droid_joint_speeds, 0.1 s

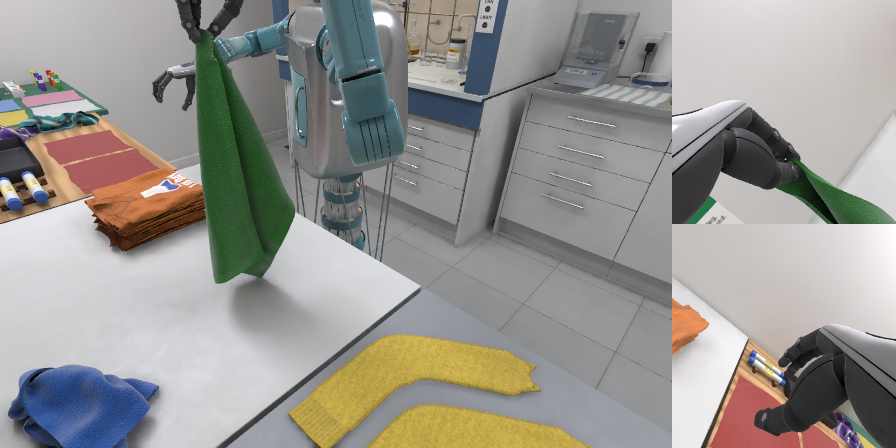R joints 59 68 -64 136 20 -51 64, 485 -191 1042, 44 17 -88, 83 30 47, 60, tips 16 9 124, 21 84 125, 4 85 125. L joints 27 68 53 124 73 -104 17, 352 489 1302, 49 7 -87, -86 -11 -50, 0, tips 15 -36 125, 22 -50 125, 4 -49 126. Torso joints 331. Base. Camera 332 1098 1364, -23 -81 -54, -96 27 0

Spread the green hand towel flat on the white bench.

[-0.03, 0.02, 0.00, 0.03, -0.04, 0.01, 0.03, 0.38, 0.000, 0.000, 0.000, 0.000, 0.000, 0.000, 0.000, 0.000, 0.000, -0.01, -0.04, 0.06, 0.05, 0.01, -0.05, -0.01, 1.00, 0.000, 0.000, 0.000, 0.000, 0.000, 0.000, 0.000, 0.000, 0.000, 0.006, 0.000, 0.000, 0.00]
